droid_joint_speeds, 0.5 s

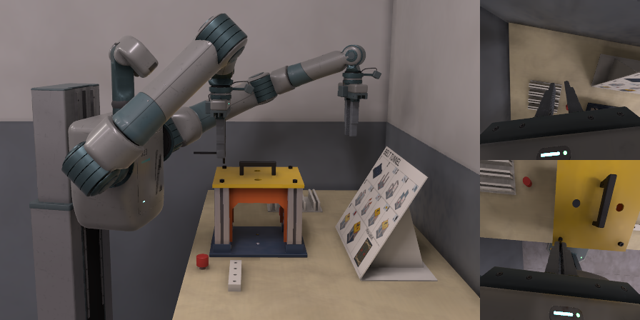R joints 136 -12 -89 103 -47 73 101, 274 204 250, 0 0 -100, 15 -99 0, 5. L joints 119 52 -100 62 99 -109 39, 644 542 278, 0 0 -100, 50 -87 0, 24. Torso joints 553. Base. Camera 720 -1487 580, -22 96 -20, 97 22 0

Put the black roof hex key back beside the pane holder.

[0.01, -0.01, -0.04, 0.01, 0.01, -0.04, 0.10, 1.00, 0.00, 0.00, 0.00, 0.00, 0.00, 0.00, 0.00, 0.81, 0.000, 0.000, 0.000, 0.000]
